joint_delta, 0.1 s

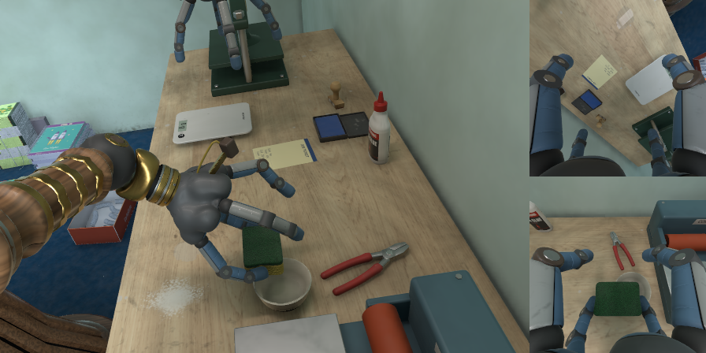R joints 42 85 -118 120 16 -72 -121, 741 -141 964, 77 -1 -64, -46 -70 -54, 121, tips 0 -70 179, 70 0 179, 0 70 180, -71 0 180. L joints 52 86 -81 100 87 -97 54, 706 289 1125, 3 -2 -100, -99 -12 -3, 195, tips 0 110 179, 110 0 179, 0 -110 179, -110 0 179. Torso joints 391. Camera 747 -659 1480, -1 79 -61, 99 -9 -12

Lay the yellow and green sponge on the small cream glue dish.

R521502492478484531499497t500500500i500500500m498497499r503502500
